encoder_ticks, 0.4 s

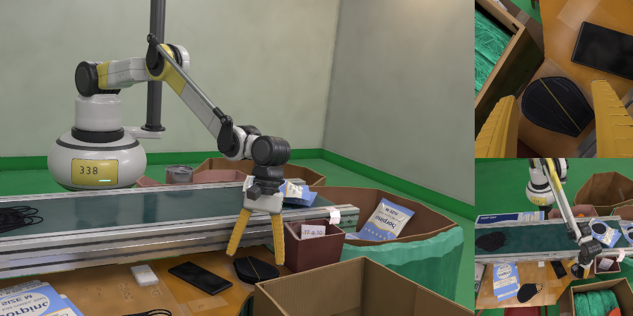R joints -35 77 120 -10 85 -120, 703 407 56, 17 -10 -98, -43 -90 2, 96. Torso joints 21. Camera 1680 112 542, -95 22 -23, 21 97 8
1655,2923,3413,1931,3021,684,96,21

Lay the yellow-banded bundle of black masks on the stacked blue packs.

1662,2894,3441,1971,2986,419,111,21
